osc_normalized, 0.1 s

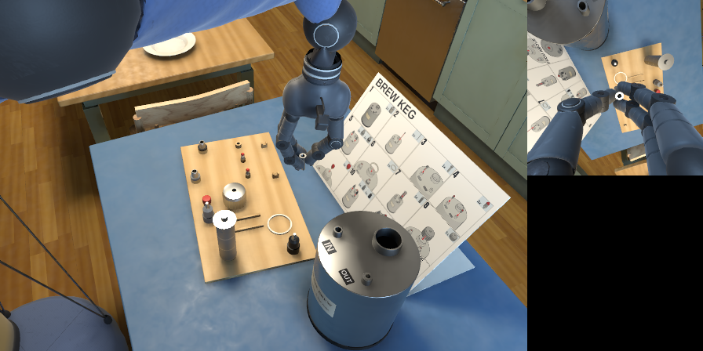R 843 -106 278, -6 0 -100, -97 24 5, 0, tips 0 -8 177, 15 12 178, -15 8 177. Base. Camera 651 -658 845, 13 67 -73, 98 -19 0

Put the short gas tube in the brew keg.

[0.037, -0.140, 0.035, 0.001, 0.006, -0.018, 1.00, 0.000, 0.000, 0.000, 0.000, 0.000, 0.000, 0.000, 0.000, 0.000, 0.000, 0.000, 0.000]
